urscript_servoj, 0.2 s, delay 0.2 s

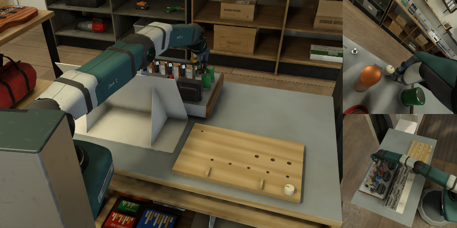R joints 21 80 29 34 0, 815 -272 87, 0 0 -100, 94 -35 0, 0, tips 15 42 124, 23 51 125, 6 50 125. Torso joints 668. Base. Camera -436 -345 767, 80 13 -59, 14 -99 -3
servoj([0.3645, 1.3929, 0.5073, 0.5947, -0.0041])
rq_move(255)
set_thumb([0.015, 0.042, 0.124])
set_index([0.023, 0.051, 0.125])
set_middle([0.006, 0.050, 0.125])
set_torso([0.668])
set_base([0.000, 0.000, 0.0000])

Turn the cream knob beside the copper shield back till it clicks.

servoj([0.3559, 1.3468, 0.6003, 0.5487, -0.0045])
set_thumb([0.015, 0.045, 0.123])
set_index([0.024, 0.049, 0.124])
set_middle([0.006, 0.049, 0.124])
set_base([0.000, 0.000, 0.0003])
